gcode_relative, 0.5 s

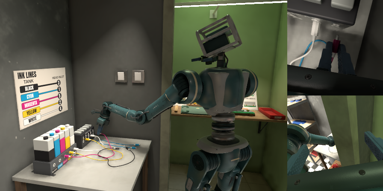R 355 -125 564, -2 99 -14, 100 2 0, 110. L 549 568 56, 20 27 -94, 79 -61 -1, 13. Base. Camera -783 850 570, 89 -42 -18, -43 -90 1

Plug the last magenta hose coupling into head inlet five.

T2 G91 G1 X-2.2 Y9.1 Z-1.9 A-0.4 B0.5 C0.0 S0.0
